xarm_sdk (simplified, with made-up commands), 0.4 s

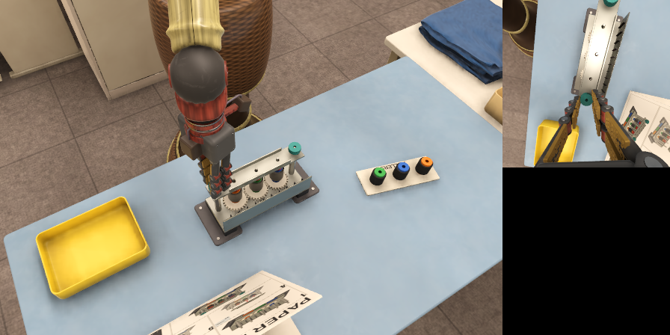R 667 -30 147, 1 0 -100, 78 63 1, 24. Base. Camera 1100 -4 817, -56 6 -82, 12 99 0
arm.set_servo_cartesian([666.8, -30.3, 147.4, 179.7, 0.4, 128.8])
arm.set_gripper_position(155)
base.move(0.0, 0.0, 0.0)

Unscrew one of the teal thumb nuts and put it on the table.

arm.set_servo_cartesian([666.5, -29.8, 147.6, 179.8, 0.2, 181.7])
arm.set_gripper_position(108)
